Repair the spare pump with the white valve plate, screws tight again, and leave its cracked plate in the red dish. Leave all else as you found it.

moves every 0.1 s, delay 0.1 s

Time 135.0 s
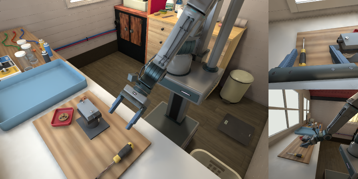C542 R486621334438552441431500572067e567517379

R519542481495499505500
R514533487496499504500
R509522492497500503500
R504510496
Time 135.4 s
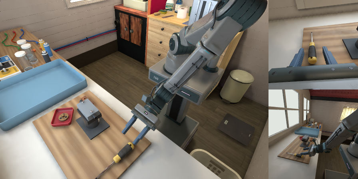C542 R493636327435543437430500572052e574534364

hold
hold
hold
R496503497
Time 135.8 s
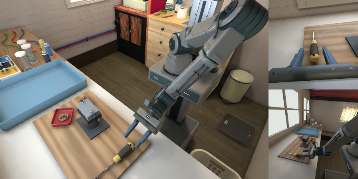C542 R494637326435542437431500572052e575535364

R491506493
R489511491
R489514491
R492516493
